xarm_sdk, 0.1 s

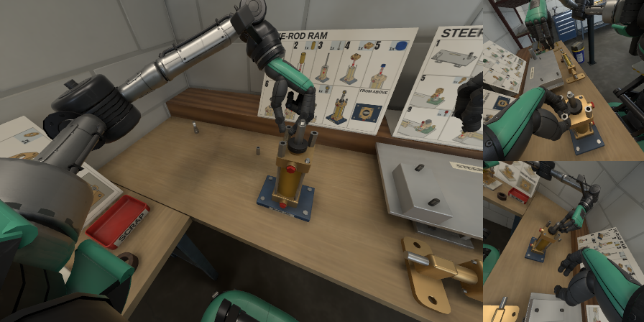R 441 -183 1121, 2 0 -100, 34 94 0, 26, tips 14 26 124, 24 67 125, 6 67 125, -10 40 66, -21 39 59. L 469 77 1047, -34 -3 -94, -8 100 0, 6, tips 15 -37 123, 23 -57 125, 7 -59 125, -9 -41 57, -21 -40 52. Base. Head 24 36. Camera 154 36 1255, 63 33 -71, 40 -91 -7
right.set_servo_cartesian([441.4, -183.1, 1121.0, 179.7, 0.8, 160.4])
right.set_gripper_position(228)
right.move_thumb(14.5, 26.5, 124.0)
right.move_index(23.7, 67.1, 125.2)
right.move_middle(6.2, 67.5, 124.9)
right.move_ring(-9.9, 40.2, 65.9)
right.move_little(-21.1, 38.7, 59.3)
left.set_servo_cartesian([468.9, 77.3, 1046.8, -179.8, -19.8, -175.5])
left.set_gripper_position(53)
left.move_thumb(15.1, -36.8, 123.4)
left.move_index(23.2, -56.6, 124.8)
left.move_middle(6.6, -59.1, 125.3)
left.move_ring(-9.5, -40.6, 57.2)
left.move_little(-21.2, -40.2, 52.0)
base.move(0.0, 0.0, 0.0)
head.move(24.1, 36.1)

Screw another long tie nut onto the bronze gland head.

right.set_servo_cartesian([441.5, -183.0, 1120.9, 179.7, 0.8, 160.4])
right.move_thumb(14.6, 26.4, 124.0)
right.move_ring(-10.3, 39.5, 65.4)
right.move_little(-20.7, 38.6, 59.2)
left.set_servo_cartesian([469.8, 76.8, 1047.5, -179.8, -19.8, -188.5])
left.set_gripper_position(0)
left.move_thumb(16.1, -48.8, 119.4)
left.move_index(22.2, -51.6, 122.8)
left.move_middle(5.6, -52.1, 122.2)
left.move_ring(-9.5, -40.7, 56.8)
left.move_little(-20.8, -40.2, 52.0)
base.move(0.1, 0.0, 0.0)
